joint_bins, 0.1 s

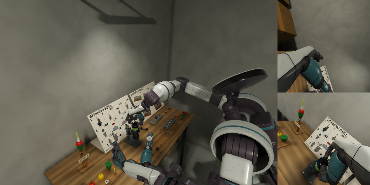R joints 132 16 -85 105 62 -83 73, 706 191 173, 0 1 -100, 96 30 0, 13, tips 24 34 133, 26 80 135, 9 56 79. L joints 29 43 74 134 89 -75 100, 451 531 409, 68 -72 12, -72 -65 24, 119, tips 21 14 152, 30 -130 154, 6 -130 154. Torso joints 293. Base. Camera 170 866 817, 54 -73 -41, -81 -58 -3

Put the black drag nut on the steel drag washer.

128 128 128 128 127 128 128 0 128 128 128 128 128 128 128 128 128 128 128 128 128 128 128 128 255 128 128 128 128 128 128 128 128 128 128 128 128 128
